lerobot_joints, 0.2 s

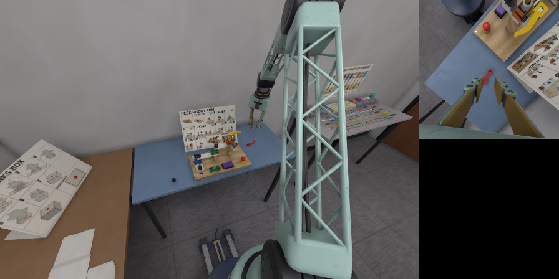R joints 27 47 89 1 44 27, 791 -393 172, -1 1 -100, 81 58 0, 34. Torso joints 149. Base. Camera 60 184 826, 71 -23 -66, -31 -95 0
{"j1.pos": 27.5, "j2.pos": 47.5, "j3.pos": 89.4, "j4.pos": 0.5, "j5.pos": 44.2, "j6.pos": 26.7, "grip.pos": 19, "t1.pos": 149.1, "forward.pos": 0.0, "left.pos": 0.0, "turn_left.pos": 0.0}

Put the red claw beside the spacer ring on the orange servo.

{"j1.pos": 27.9, "j2.pos": 51.0, "j3.pos": 89.8, "j4.pos": -0.5, "j5.pos": 39.1, "j6.pos": 42.1, "grip.pos": 19, "t1.pos": 149.1, "forward.pos": 0.0, "left.pos": -0.1, "turn_left.pos": 0.0}
